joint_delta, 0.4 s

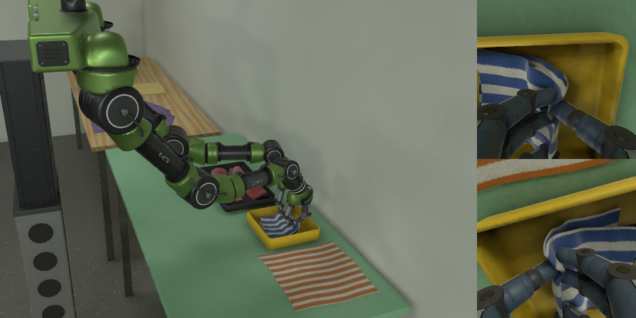R joints -17 33 56 -13 -53 -148, 702 -27 56, -2 13 -99, -99 12 3, 0, tips 0 -7 142, 12 8 145, -12 9 145. L joints -13 34 55 0 -51 -170, 712 54 58, -4 -11 -99, 99 -10 -3, 0, tips 0 5 143, 12 -9 145, -12 -7 146. Torso joints 722. Base. Camera -41 -1378 1014, 33 84 -43, 94 -35 3

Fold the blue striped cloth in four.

R489415723517402447500t500508497i500492497m500492497 L485403742465388549500t500491495i500507497m500509496 B500500500
